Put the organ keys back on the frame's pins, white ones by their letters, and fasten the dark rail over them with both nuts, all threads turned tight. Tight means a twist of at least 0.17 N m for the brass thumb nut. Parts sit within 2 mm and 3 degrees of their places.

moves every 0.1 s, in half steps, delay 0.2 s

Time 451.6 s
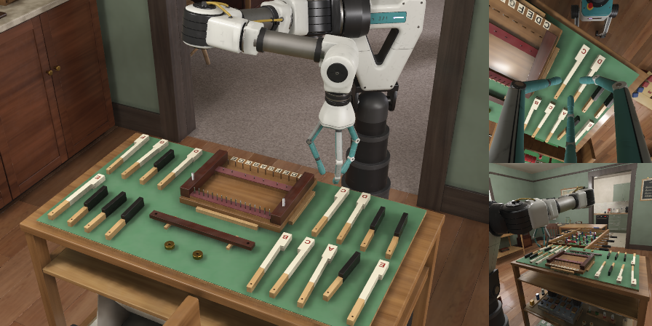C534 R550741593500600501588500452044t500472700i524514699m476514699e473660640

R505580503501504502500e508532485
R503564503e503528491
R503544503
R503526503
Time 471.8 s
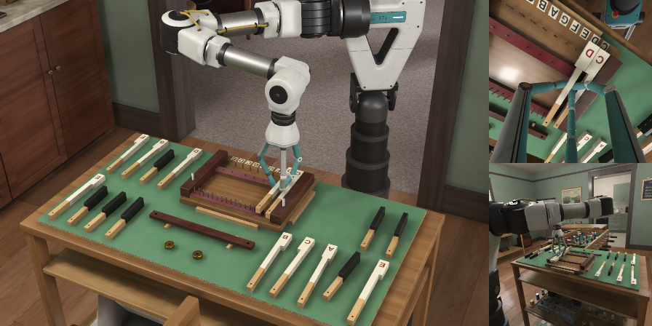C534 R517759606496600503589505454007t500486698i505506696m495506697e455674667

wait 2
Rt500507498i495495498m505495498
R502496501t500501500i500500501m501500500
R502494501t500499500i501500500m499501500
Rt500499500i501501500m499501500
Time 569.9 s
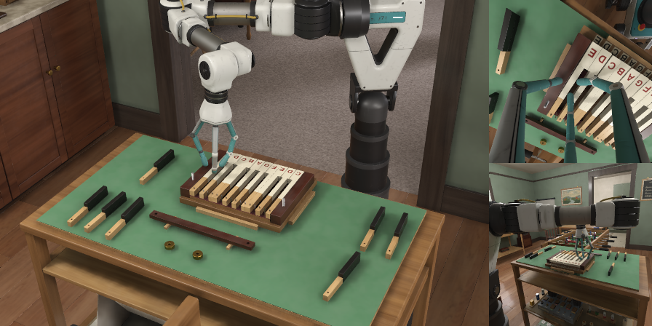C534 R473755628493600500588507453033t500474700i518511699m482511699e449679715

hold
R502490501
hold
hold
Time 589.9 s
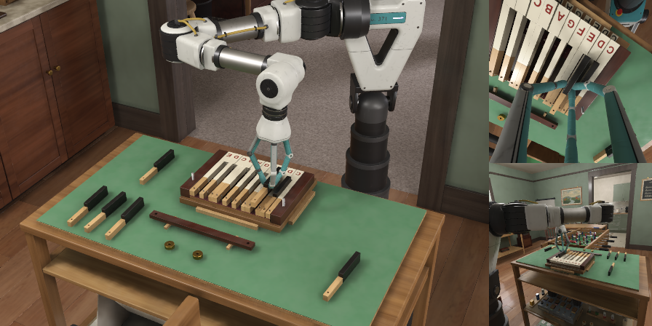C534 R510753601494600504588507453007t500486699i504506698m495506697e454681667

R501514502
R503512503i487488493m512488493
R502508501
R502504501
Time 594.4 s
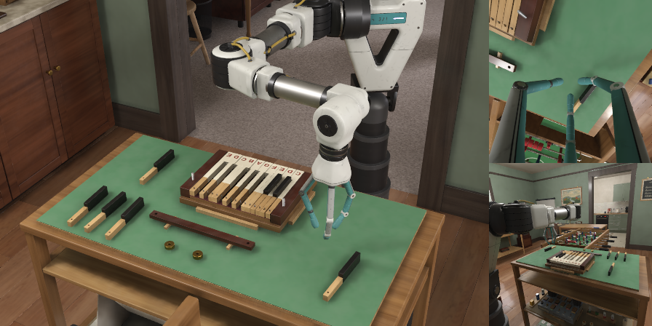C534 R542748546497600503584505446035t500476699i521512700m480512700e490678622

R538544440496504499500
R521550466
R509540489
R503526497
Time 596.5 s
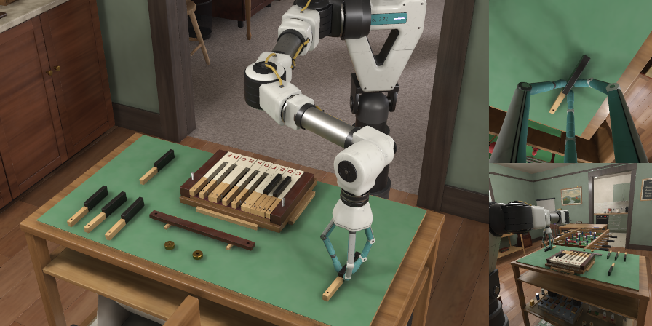C534 R551766531497600501582503443017t500484699i513508698m488507699e509687612

Rt500503499i496498498m505497498
Rt500510496i489493495m514492495
Rt500515495i483490493m519489493
Rt500515495i486489494m514490494
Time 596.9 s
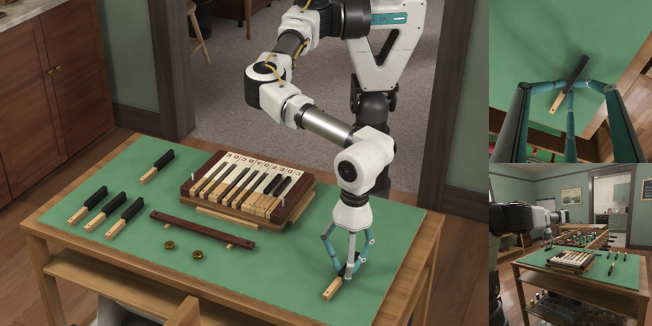C534 R551766531497600501582503443016t500483700i510507699m488507699e509687612

Rt500516495m510490495
Ri490489495m509489495
Rt500515495
Rt500514495
Ri491488495m509488495
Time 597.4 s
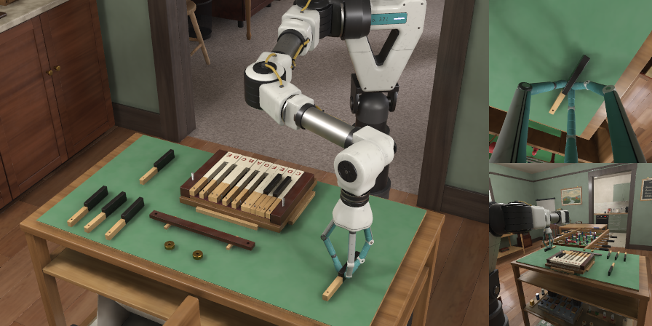C534 R551766531497600501582503443006t500485699i505505697m495505697e509687612

hold
R501486504
R501464504500498500500
R498434507t500515495i492488495m508488495
R496404514e488454502
R483392532502496499500e466448512
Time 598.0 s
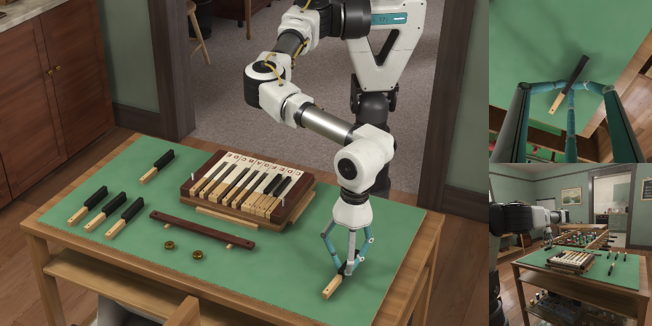C534 R551763531497600501583503444006t500484699i505504697m495504697e509686612

R466394559i493487495m507488496e434450531
R447418585502494501500e406466550
R432448606e388482566
R426474619502496501500i487492494m513491494e382494578
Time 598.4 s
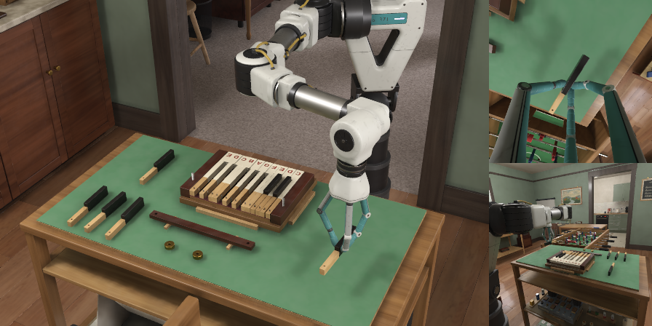C534 R548748536498600501584503445006t500484699i505504697m495504697e504679614

R422490626502496501500e381500589
R422494626
R420496629502494501500
R422496628
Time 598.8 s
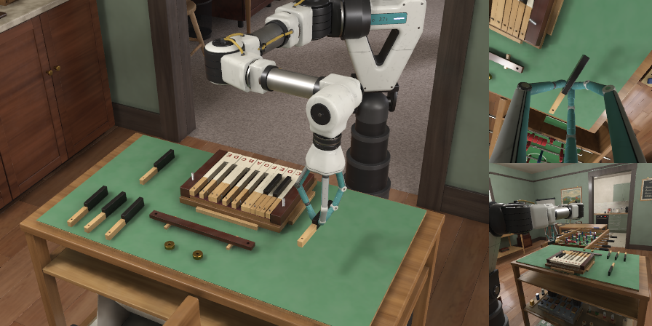C534 R536744554497600501585503447006t500484698i505505697m496505698e486677625

R420498629502494501500
R420498629
R420498629502496501500
R422498626502496499500
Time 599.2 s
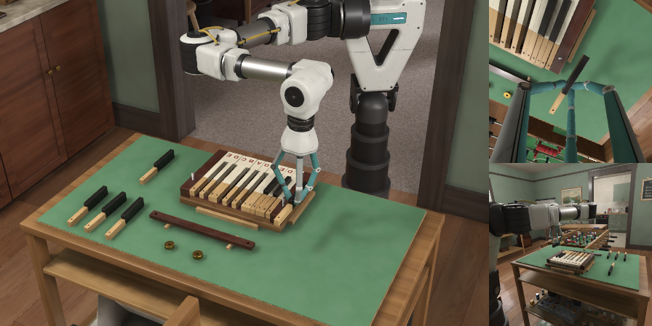C534 R523744573496600501586504449006t500484698i505505697m496505698e469677641

R423498626502496499500
R427500618502496501500
R433502608502496501500
R447512585502496501500
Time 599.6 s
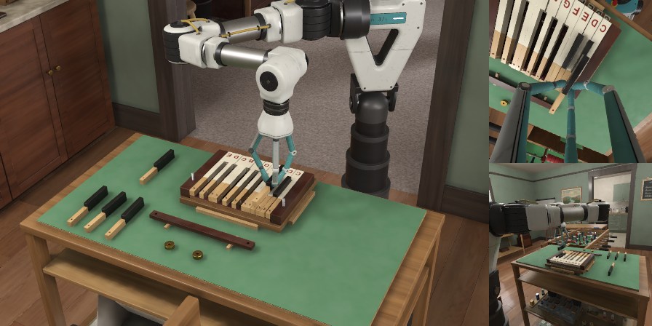C534 R511744592497600501587504451006t500484698i505505697m496505698e457678660

R466524559
R483530532
R494526514
hold
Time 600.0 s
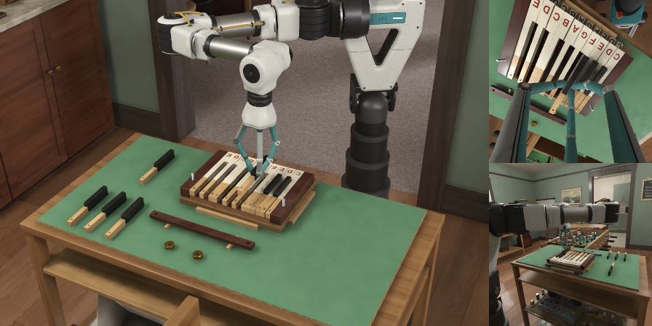C534 R502746605496600502588504453006t500484698i505505697m496505698e451679677

R501506504
hold
hold
hold
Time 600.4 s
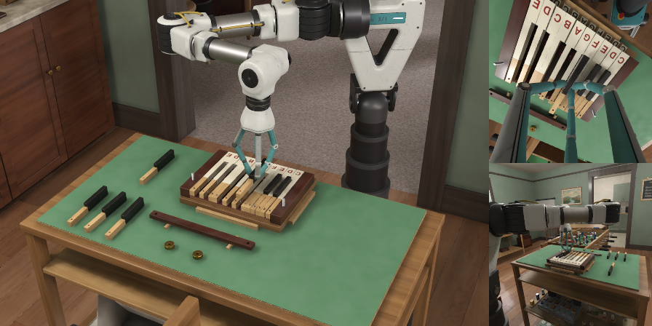C534 R502749606496600502588505453006t500484698i505505697m496505698e451680679

R503498503
R503502503498500501500
R503508503
R502510501
R501512502498502501500
R502512501
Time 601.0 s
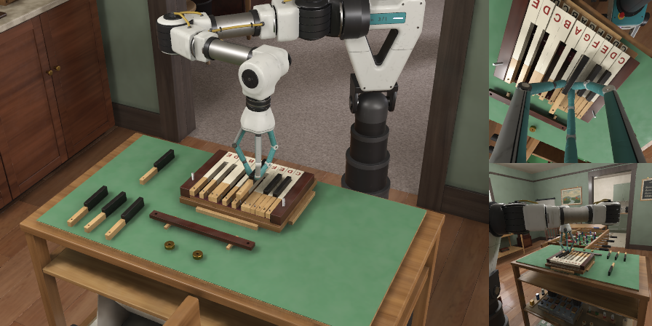C534 R502750606496600502588505453006t500484698i505505697m496505698e451680679

R503514503
R503514503498500501500
R501514502
R501514502
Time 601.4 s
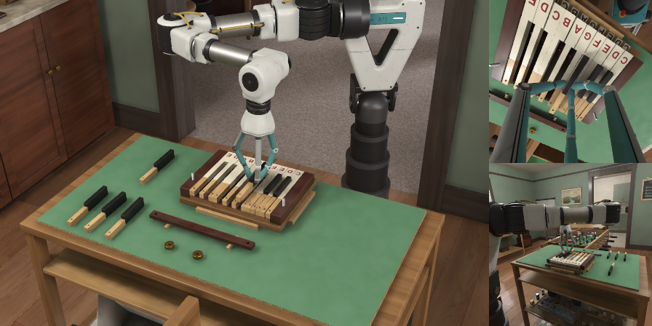C534 R502752606496600501588504452006t500484698i505505697m496505698e451680679

R502512501
R502512501
R502510501
R502508501
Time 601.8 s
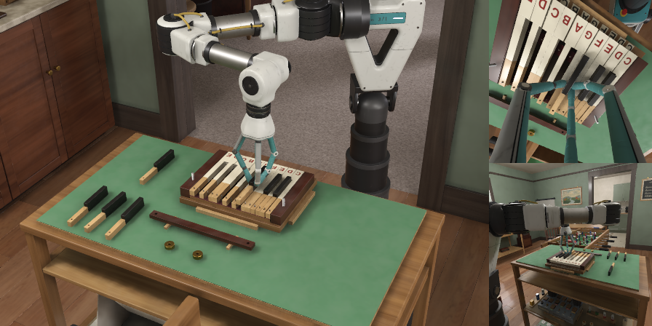C534 R501755606496600501588504453006t500484698i505505697m496505698e451681680

hold
R503502503
hold
hold
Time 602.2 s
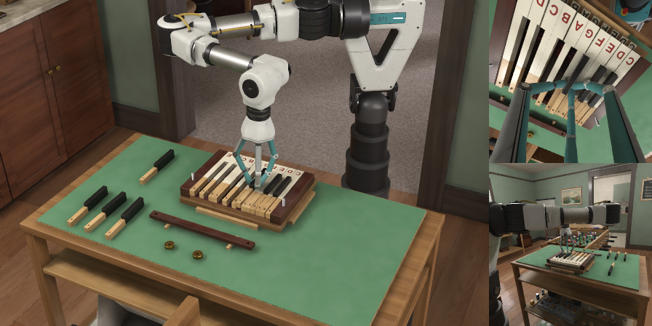C534 R501757606496600501588504453006t500484698i505505697m496505698e451681680

Rt500510497i491493496m509493496
R502498501t500503499i497498499m503498499
Rt500499500i501500500m499500500
R502496501t500499500i501501500m499501500
R501494502t500499500i502501500m498501500
R501490504t500498500i502501500m498501500
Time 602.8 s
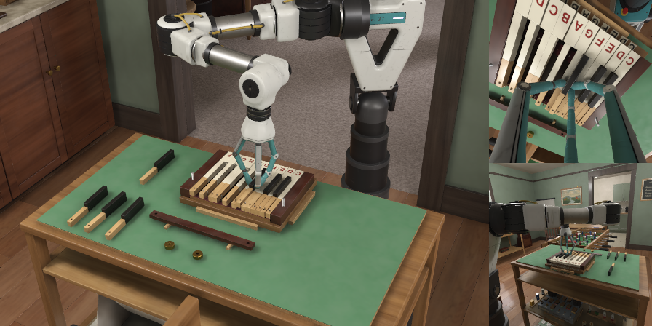C534 R502756606496600501588504453009t500482699i506505698m495505698e451681680

R501484504t500496500i503502500m496502500
R503478503t500497500
R502476501t500499500i506503501m495502501
R502476501t500501500i507502501m493502501
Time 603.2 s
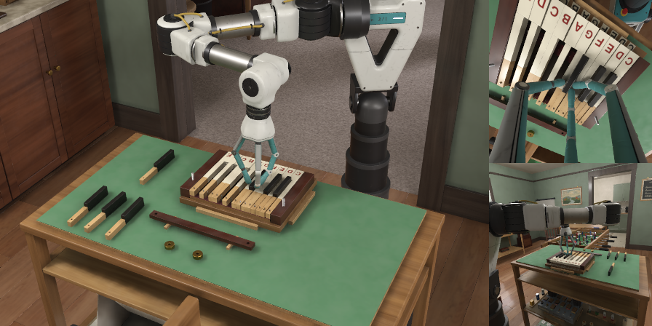C534 R501755606496600501588504453016t500479699i508507698m492507698e451681680

R502480501t500502500i506502501
Ri504501501m495501501
Rt500500501
R502494501
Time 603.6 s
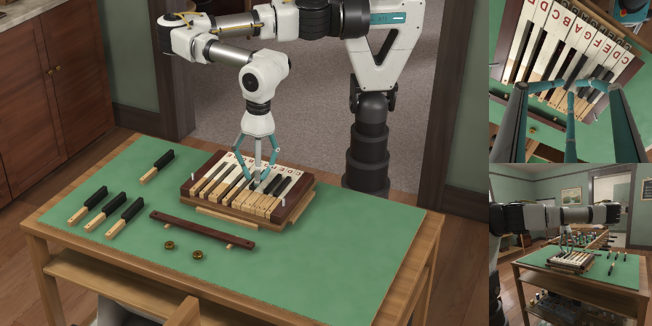C534 R501752606496600501588504453025t500480699i515510699m484509699e451680680

Ri501500500m499501500
hold
hold
R490484501t500498500i503501500m498501500
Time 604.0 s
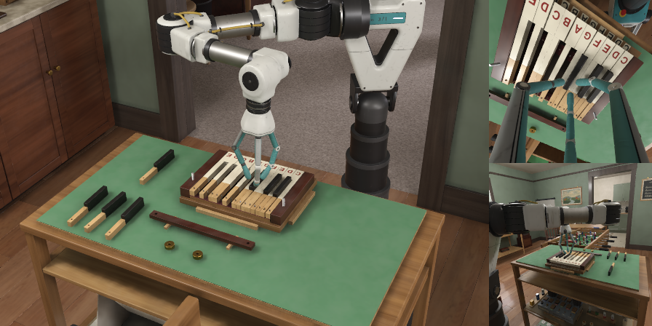C534 R501752606496600501588504453028t500479700i517510699m482510699e451680680

R474474497t500497500i503502500m497502500
R445472490
R416480484500498500500
R391490479
R373494476
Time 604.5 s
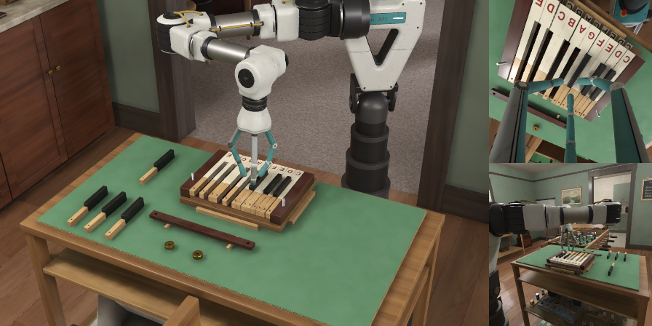C534 R498749605496600501588504453034t500477700i520512699m480512699e450680681

R367496474500498500500
R362496473
R362496473500498500500
R361498476
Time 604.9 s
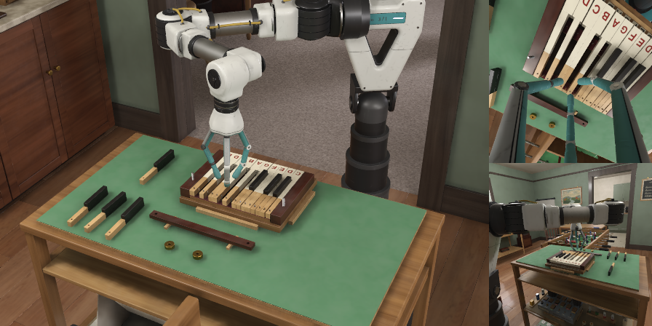C534 R480748602496600501588504454035t500477700i520512699m479512699e449679686

R363496475500498500500
R363496475
R362496473498498501500
R362498473
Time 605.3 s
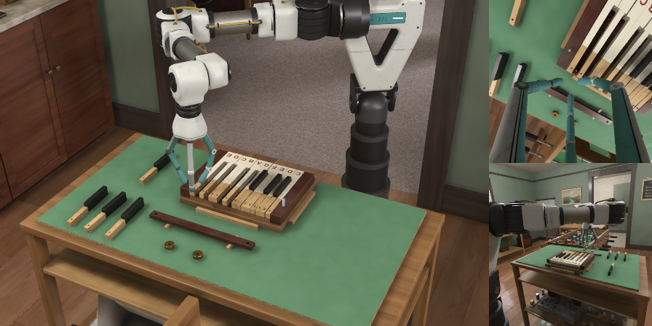C534 R458748597497600502589503454035t500477700i520512699m479512699e449679688

R365500474499498502500
R371504475e508498450
R387518480499498502500e508498451
R409532484
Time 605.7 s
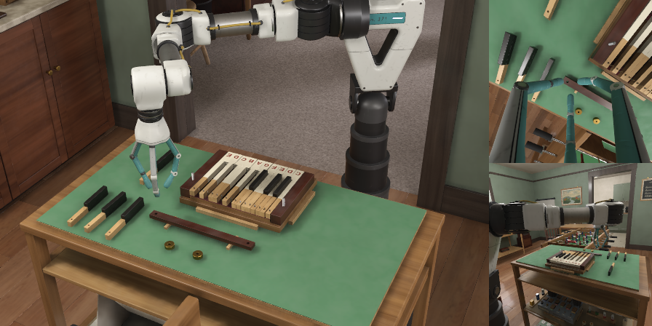C534 R437748592498600501589502455035t500477700i520512699m479512699e450680684

R441542491
R470544497
R490536501
R499522502
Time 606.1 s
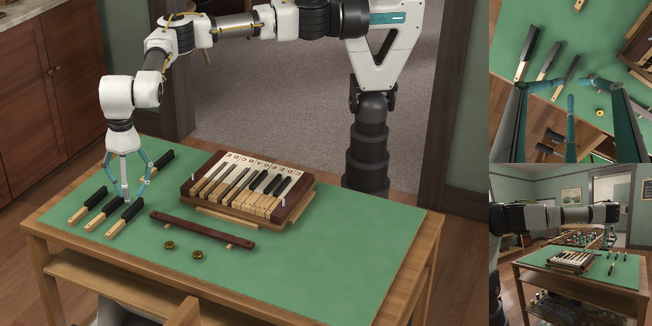C534 R421753589498600501590502456035t500477700i520512699m479512699e451680677

R502510501
hold
hold
hold
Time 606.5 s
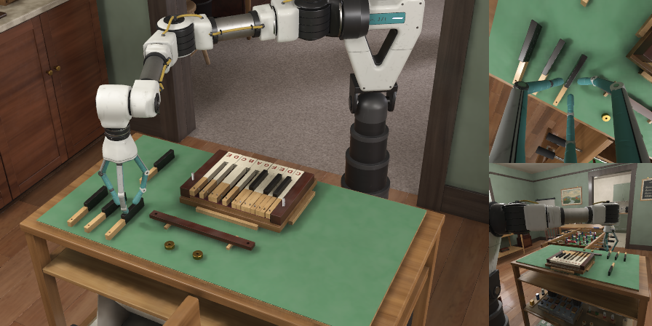C534 R419758589497600501590503456035t500477700i520512699m479512699e451681677

R503498503
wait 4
R503496503
hold
hold
R503514503
R504532505502498499500t500501500i499499500m501499500
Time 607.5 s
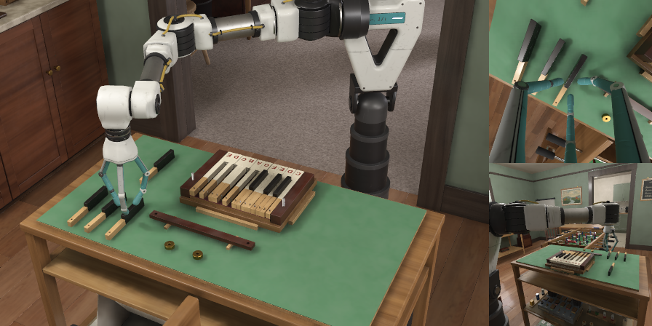C534 R419758589497600501590503456035t500477700i520512699m479512699e451681677

R504540505t500505499i495497499m505497499
R503536503t500503500i499499500m502499500
R502522501t500505500i497498500m504498500
R503512503i497498501m503498501
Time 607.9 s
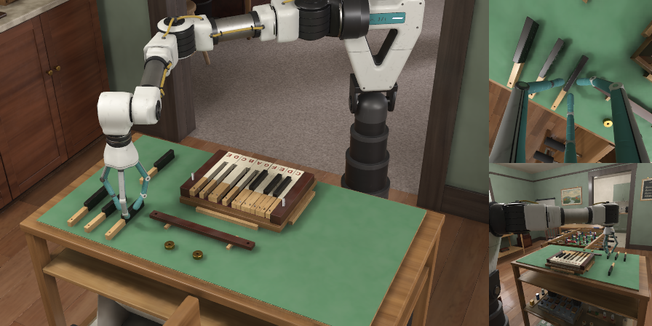C534 R419763589497600502590503457028t500480699i518510699m482510699e452681676

hold
Rt500505498i494497498m506497498
Rt500501500i499500500m501499500
Rt500499500i498499500m502499500
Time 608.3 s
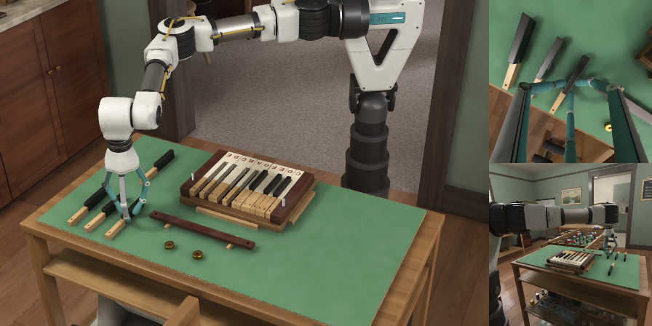C534 R419765589497600502590503457021t500483699i515508700m485509700e452682676

Rt500501500i498498500m502498500
Rt500508497i490494496m510494496
Rt500515495i484490493m516490493
Rt500515495i485490493m515490493
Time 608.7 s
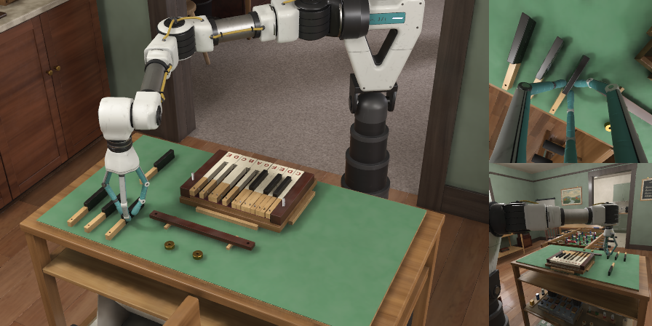C534 R419765589497600502590503457016t500484699i511507699m488507699e452682676

Rt500516495i491490496m509490496
Ri493490496
Rt500515495m507489496
Ri493489496
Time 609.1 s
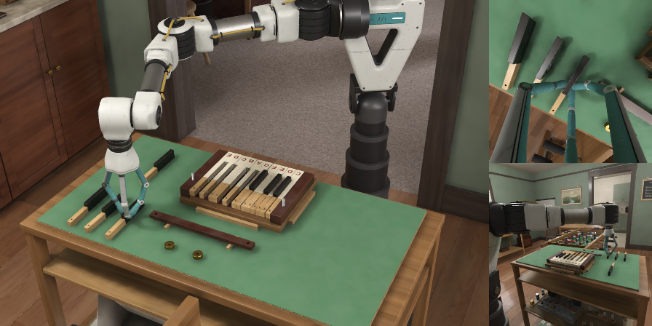C534 R419765589497600502590503457007t500486698i505506697m495506697e452682676

hold
Ri494488496m506488496
R502494501
R503474503
R505450503i495488496
R512418505
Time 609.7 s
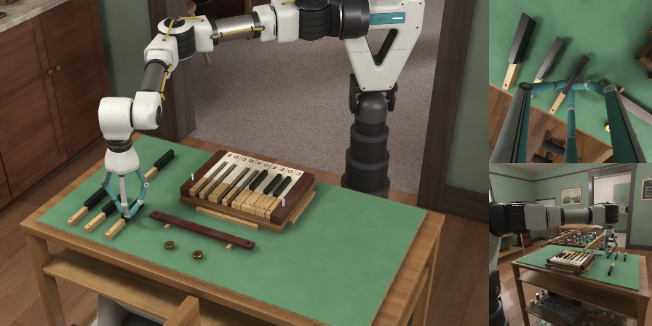C534 R419765589497600502590503457007t500485699i505505697m495505697e452682676

R524396509500502500500i496488497m505488497
R553392515t500515495i489491495m511491495
R582402523
R610432531501502502500
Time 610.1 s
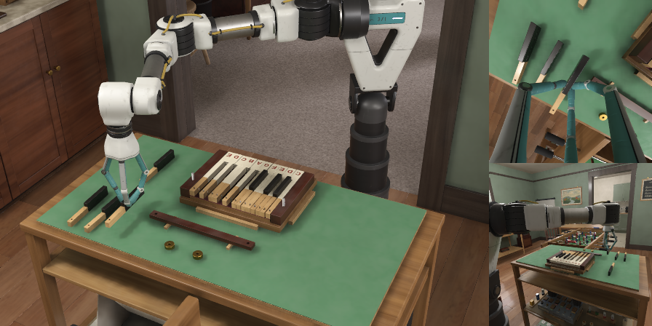C534 R421754590497600501590503456007t500485699i505505697m495505697e451681677

R631460537
R640482541
R646492541502502499500
R649496542502502499500
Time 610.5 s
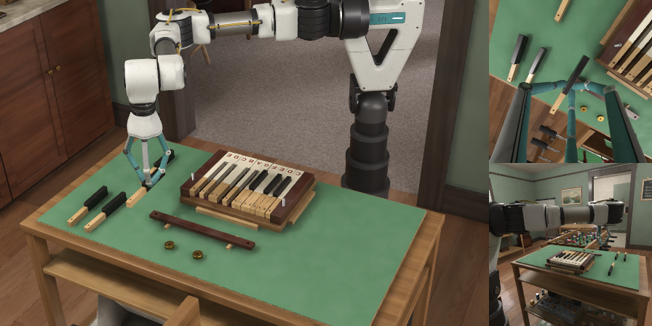C534 R437744594496600501590504456007t500486699i505506697m495506697e450679684

R649498542
R649498542502502499500
R649498542502502499500
R646498541
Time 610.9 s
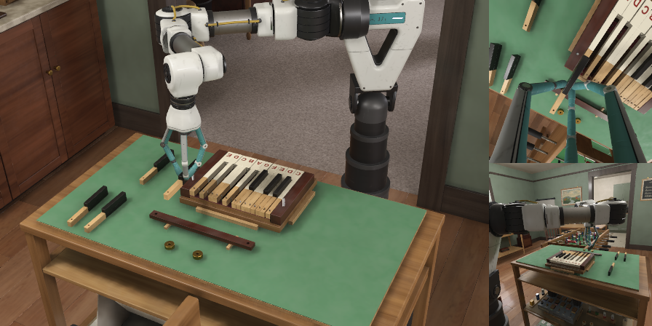C534 R460743600495600502589505455007t500486699i505506697m495506697e449679689

R642498540502502499500
R631500537
R617506533
R585518524
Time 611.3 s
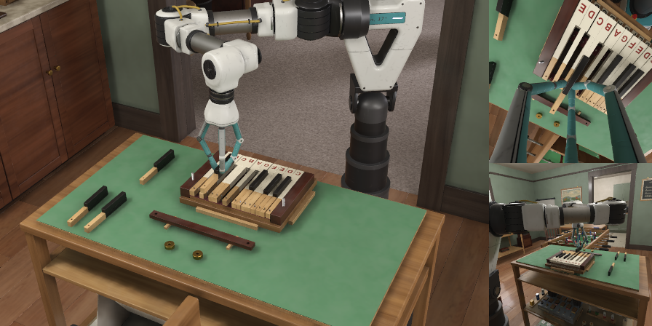C534 R482743606495600502589506454007t500486699i505506697m495506697e449679689

R553530517
R526528509
R512520505i490490494m510489494
R505510503
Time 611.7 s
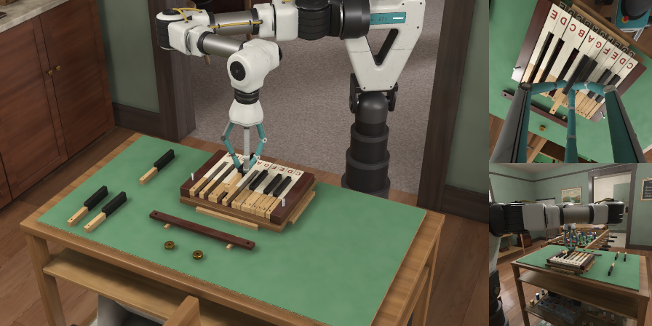C534 R495747609495600503588506454007t500486699i505506697m495506697e450679685

hold
Ri489491495m511491494
hold
hold
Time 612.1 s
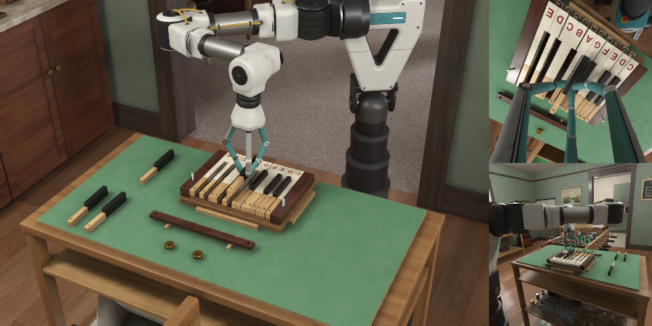C534 R495749610495600503588506454007t500485699i505506697m495506697e450680685

hold
R503498503
R503502503501502502500
R502506501
R502510501
R502512501501502502500
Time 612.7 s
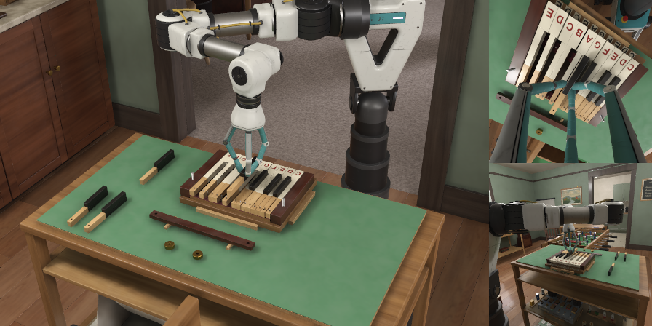C534 R495749610495600503588506453007t500486699i505506697m496506697e450680685

R502514501
R502514501
R502514501
R502514501
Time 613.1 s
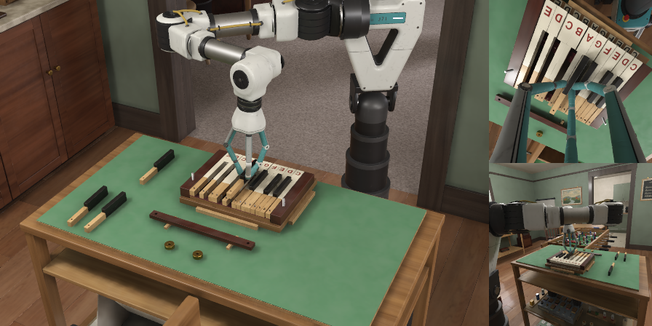C534 R495751610494600503588507452007t500486699i505506697m496506697e450680684

R503512503498500501500
R503512503
R503512503
R501512502
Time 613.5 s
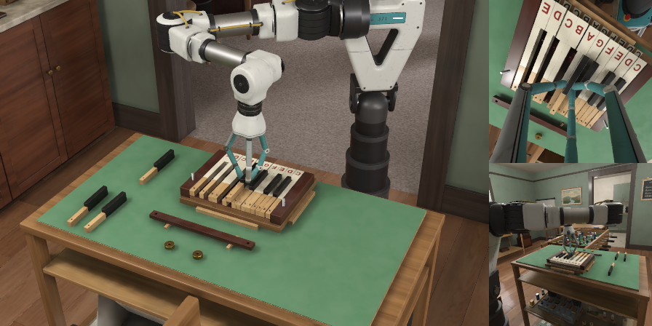C534 R495754609494600503588507452007t500486699i505506697m496506697e450681684

R501510502
hold
hold
hold
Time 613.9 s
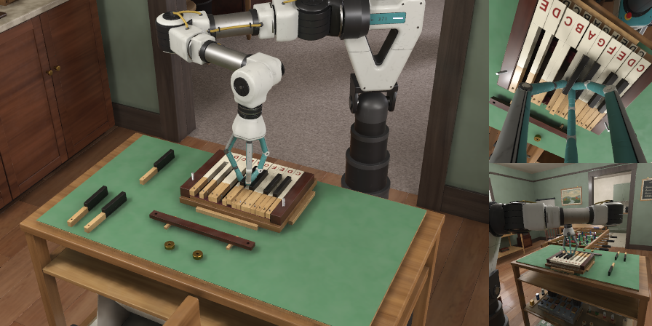C534 R495756609494600503588507452007t500486699i505506697m496506697e450681684

hold
Rt500509497i493494497m506494497
R502496501t500501500i499499500m501499500
R502494501t500499500i501500500m499500500
R502492501t500499500i501501500m499501500
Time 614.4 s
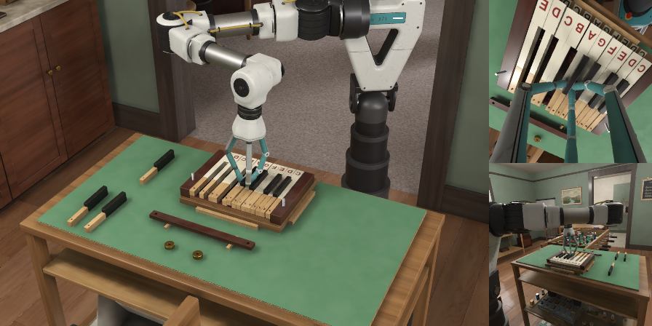C534 R495757609494600503588507452007t500485699i505506697m495506697e450681684

R502492501t500499500i502501500m498501500
R503490503t500498500i502501500m498501500
R503484503t500496500i504502500m497501500
R503478503t500498500i502501500
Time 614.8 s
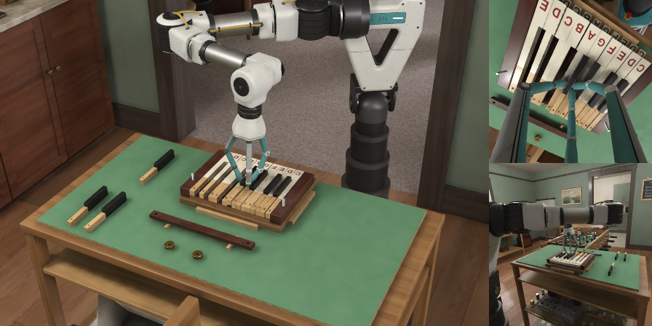C534 R495756609494600503588507452012t500483699i507507697m493508697e450681684

R502476501t500501500
R502476501i503501500m496502500
R502482501t500500501i506501501m494502501
R502486501t500499501i506501502m494501502
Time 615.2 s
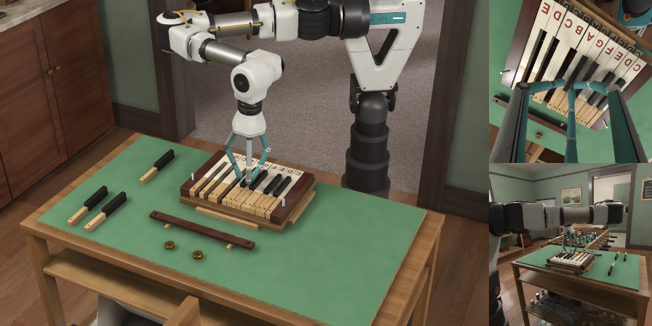C534 R495753610494600503588507452017t500481699i509509697m491508697e450681684

Rt500499500i505501502m495500502
Rt500499500
hold
R501496502i501500500
